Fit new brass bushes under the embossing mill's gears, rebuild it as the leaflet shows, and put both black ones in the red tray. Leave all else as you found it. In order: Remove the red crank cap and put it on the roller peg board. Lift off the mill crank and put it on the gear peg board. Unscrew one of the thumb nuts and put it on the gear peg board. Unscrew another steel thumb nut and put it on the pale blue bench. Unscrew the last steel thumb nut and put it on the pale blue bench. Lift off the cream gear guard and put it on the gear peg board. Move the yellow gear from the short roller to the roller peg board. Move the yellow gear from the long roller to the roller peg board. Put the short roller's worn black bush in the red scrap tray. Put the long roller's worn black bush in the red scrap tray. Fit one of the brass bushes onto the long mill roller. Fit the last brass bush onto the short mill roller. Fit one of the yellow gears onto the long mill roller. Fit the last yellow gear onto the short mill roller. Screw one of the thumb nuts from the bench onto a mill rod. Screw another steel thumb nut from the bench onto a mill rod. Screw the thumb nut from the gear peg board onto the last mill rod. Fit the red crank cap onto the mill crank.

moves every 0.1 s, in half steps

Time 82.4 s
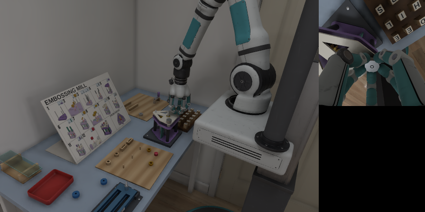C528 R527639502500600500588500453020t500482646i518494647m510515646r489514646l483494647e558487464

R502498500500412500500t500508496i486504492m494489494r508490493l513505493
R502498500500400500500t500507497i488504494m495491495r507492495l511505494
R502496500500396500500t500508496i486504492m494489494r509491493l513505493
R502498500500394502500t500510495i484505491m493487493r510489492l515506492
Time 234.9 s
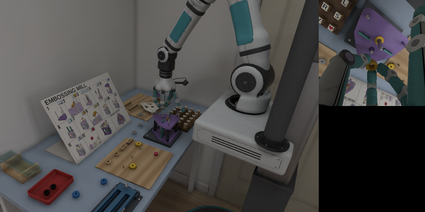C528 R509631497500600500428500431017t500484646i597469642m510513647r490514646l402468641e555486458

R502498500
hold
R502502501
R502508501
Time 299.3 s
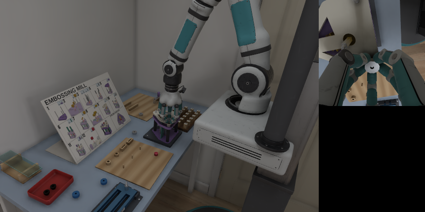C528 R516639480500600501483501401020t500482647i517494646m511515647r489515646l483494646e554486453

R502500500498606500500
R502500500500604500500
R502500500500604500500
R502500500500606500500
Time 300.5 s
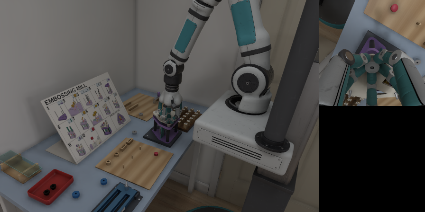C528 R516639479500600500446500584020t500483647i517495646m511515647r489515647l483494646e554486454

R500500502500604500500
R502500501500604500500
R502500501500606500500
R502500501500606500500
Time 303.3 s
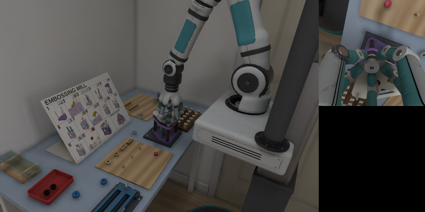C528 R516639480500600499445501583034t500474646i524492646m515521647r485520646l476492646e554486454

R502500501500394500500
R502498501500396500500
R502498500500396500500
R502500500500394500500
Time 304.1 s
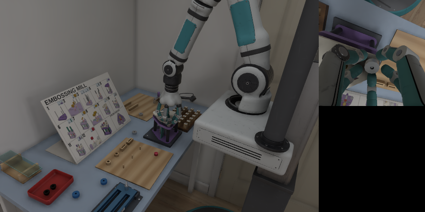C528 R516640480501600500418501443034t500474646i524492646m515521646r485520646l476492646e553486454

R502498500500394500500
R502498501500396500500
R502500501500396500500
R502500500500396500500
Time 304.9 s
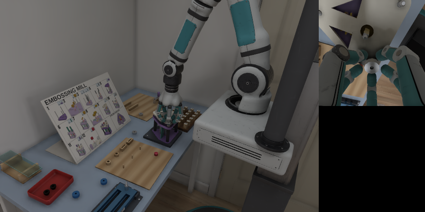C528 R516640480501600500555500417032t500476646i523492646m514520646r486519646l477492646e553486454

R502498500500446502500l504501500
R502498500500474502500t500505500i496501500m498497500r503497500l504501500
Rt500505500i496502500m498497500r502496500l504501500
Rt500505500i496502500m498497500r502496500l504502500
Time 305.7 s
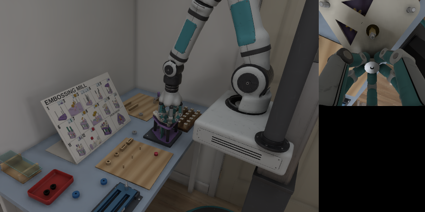C528 R516640480500600501557501418022t500481647i518494647m512516646r489516647l482495646e554486454

R502500500500582500500t500510496i488504494m493490494r507489494l511503494
R502498500500598500500i488504494m493490494r507489494l511503494
R502498500500604500500t500510495i486505493m492489494r508488493l512503494
R502498500500606500500t500512494i485505492m491488492r509487491l514504492
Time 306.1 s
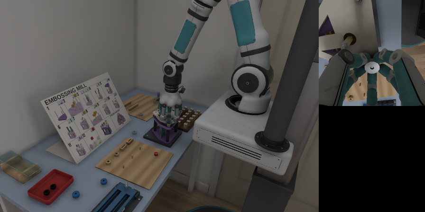C528 R516640480500600501487501401020t500482647i518494646m511515646r490515646l483495646e553486454

R502498500500606500500
R502498500500606500500
R502498500500604500500i485506492
R502498500500604500500
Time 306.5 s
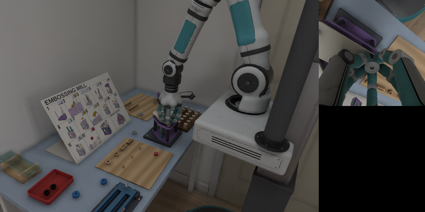C528 R516640480501600500420501440020t500482647i517494646m511515646r490515646l483495646e553486454

R502498500500606500500
R502498500500606502500
R502498500500604502500
R502498500500604500500
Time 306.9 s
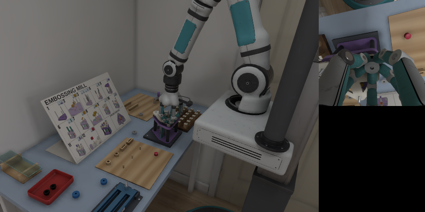C528 R516640480501600500401501515020t500482647i517494646m511515646r490515646l483495646e553486454

R502498500500606500500
R502498500500606500500
R502498501500606502500
R502498501500606502500l513503493
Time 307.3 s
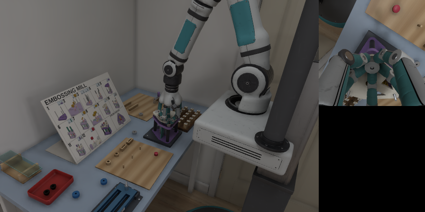C528 R516640480500600500434500576020t500482647i517494646m511515646r490515646l483495646e553486454

R502498500500604500500
R502498500500604500500
R502498501500606500500i486507491
R502498501500606502500
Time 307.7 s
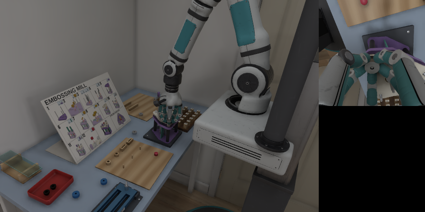C528 R516640480500600499508501600020t500482647i517494646m511515646r490515646l483495646e553486454

R502498501500604500500
R502498501500602500500
R502498501500600500500
R502498501500600500500
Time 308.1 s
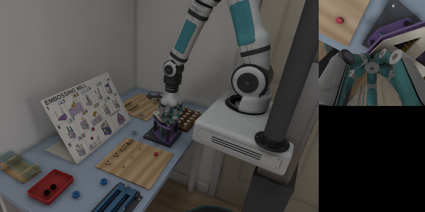C528 R516640480500600500582501558020t500482647i518495646m511515646r489515646l483495646e553486454

R502498501500600500500
R502498501502600500500
R502498500502600500500t500511494i487505493m493490494r508488493l511503494
R502498500500588500500t500505497i494502497m497495497r504494497l505502497
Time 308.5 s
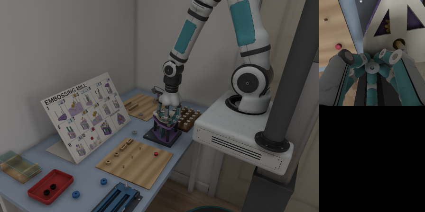C528 R516640480500600500599500487020t500482647i518495646m511516646r489515646l483495646e553486454

R502498501500568500500t500499500i499500500m500499500r500499500l499500500
R502498501500524500500i501500500m500501500r500500499
R502498500500476500500t500499500m500501500r500500499
R502500500500438500500i501500499m500501499r500501499l500500499
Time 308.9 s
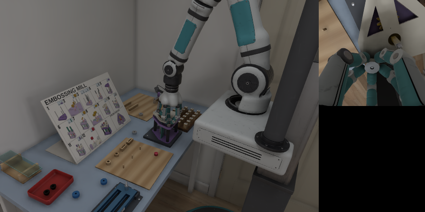C528 R516640480500600500598500482024t500480647i519495647m511518647r488516646l481494646e553486454

R502500501500414500500t500498500i502499500m501501500r499502500l498499500
R502498501500402500500t500494500i505498500m504504500r497505500l495498500
R502498500500400500500r497504500l495498500
R504498499498400500500i503499500m502502500r498502500l497499500
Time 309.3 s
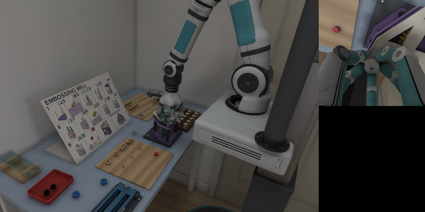C528 R516640480500600500585500552034t500475647i523493647m514521646r485520646l477493646e553486454

R502500501498400500500
R502498501500400502500t500500499
R502498500500398500500
R502498500500396500500
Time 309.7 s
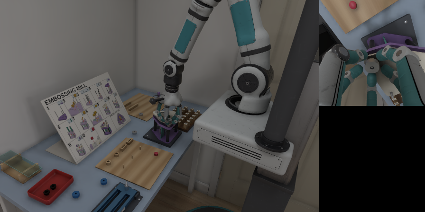C528 R516640480500600500534500594034t500475646i524493647m515521646r485520646l476493646e554486454

R502500501500394500500
R502500501500394500500
R502498501500396500500
R502498500500396500500
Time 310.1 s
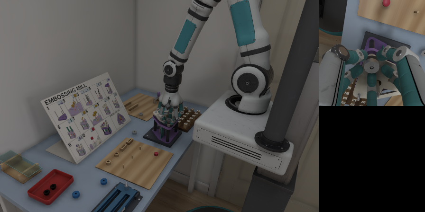C528 R516640480500600500457500590034t500475646i524493647m514521646r485520646l476493646e553486454

R502498500500394500500
R502500500500394500500
R502500501500396500500
R502498501500396500500
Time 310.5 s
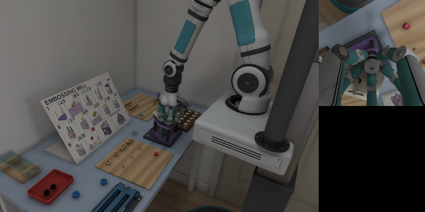C528 R516640480500600500403500522034t500475646i524493647m514521646r485520646l476493646e553486454

R502498500500394500500
R502498500500394500500
R502498500500396500500
R502498501500396500500
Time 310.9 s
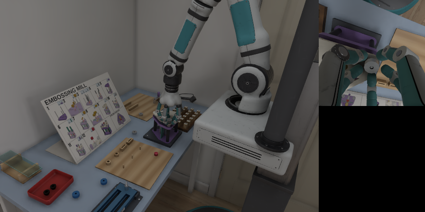C528 R516640480500600500416500446034t500475646i524493647m514521646r485520646l476493646e553486454

R502500501500394500500
R502500500500394500500
R502498500500396500500
R502498500500396500500
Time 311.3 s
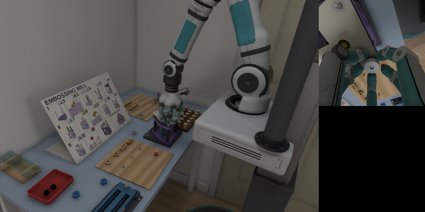C528 R516640480500600500480500402034t500475646i524493647m514521646r485520646l476493646e553486454

R502498501500396500500
R502500501500394500500
R502500501500400500500t500501500i498500500m499498500r501499500l501500500
R502498500500418500500t500504500i495501500m498496500r503497500l504501500
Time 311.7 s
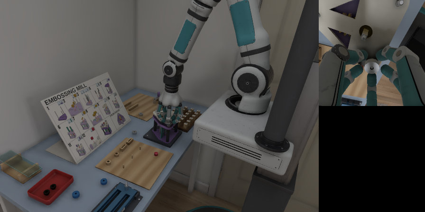C528 R516640480501600500553500415033t500475646i523493647m514520646r485520646l477493646e553486454

R502498500500442502500m498496500
R502498500500470502500t500504500i495502500m497496500r503496500l504501500
R502498501500490500500t500504500i495502500m497496500r502496500l504501500
Rt500504501i497501500m497496500r502496500l504501501
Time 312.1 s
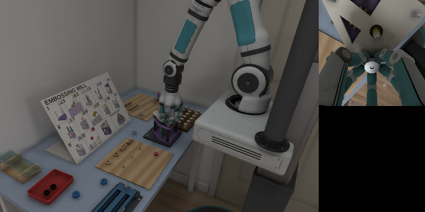C528 R516640480500600501569500428023t500480646i519494647m511516647r488516647l481494646e553486454

Rt500502500i500500499m500500499r501498500l504501500
R502500500500506500500t500502498i494502496m497495496r503496497l504501497
R502500500500526500500t500506496i487504494m493490494r507491494l510503494
R502500501500550500500t500507496i487504494m493490494
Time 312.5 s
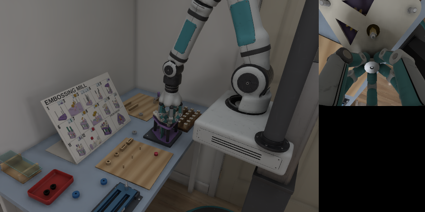C528 R516640480500600501563500422021t500481646i518494647m511515646r489515646l482494646e553486454

R502498501500578500500i488504494
R502498500500596500500r506491495l510503495
R502498500500604500500t500508496i487505493m492490494r507490494l512503494
R502498501500606500500t500509495i485506491m491489492r508488492l514503492
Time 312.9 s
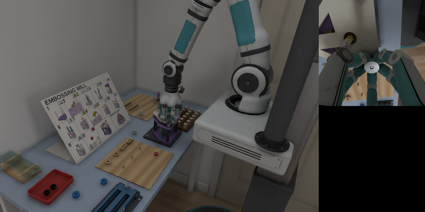C528 R516640480501600500490500400020t500481646i517494647m511514646r490515646l482495646e553486454

R502498501500606500500
R502498500500604500500
R502498501500604500500i485505492
R502498501500606500500
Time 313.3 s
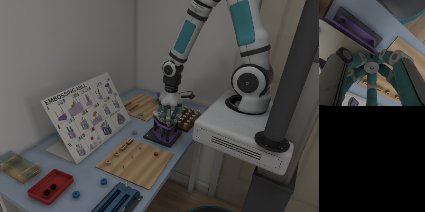C528 R516640480501600500429500430020t500481646i517495646m510515646r489515646l482494646e553486454

R502498500500606500500
R502498501500606500500
R502498501500604500500
R502498500500604500500
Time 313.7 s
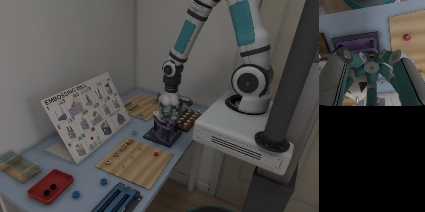C528 R516640480501600499401501511020t500481646i517494647m510514646r489514646l482494646e553486454

R502498500500606500500
R502498501500606500500
R502498501502604500500
R502498500502604500500
